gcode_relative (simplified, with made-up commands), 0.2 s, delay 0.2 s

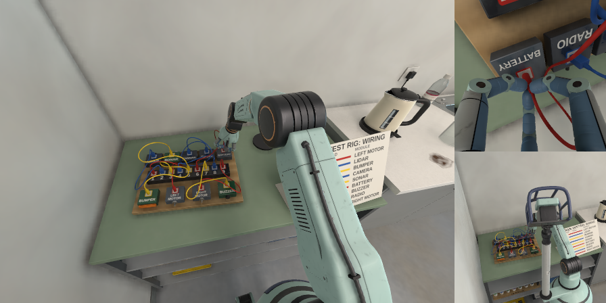R 664 100 927, 25 21 -95, 72 61 33, 5, tips 0 -13 136, 9 3 132, -8 2 132. Base. Camera 47 195 1554, 67 -12 -73, -18 -98 0

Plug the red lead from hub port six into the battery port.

G91 G1 X0.3 Y0.0 Z0.3 A-0.2 B0.2 C0.0 S0.0
M100 (index) 1.0 -0.1 0.0
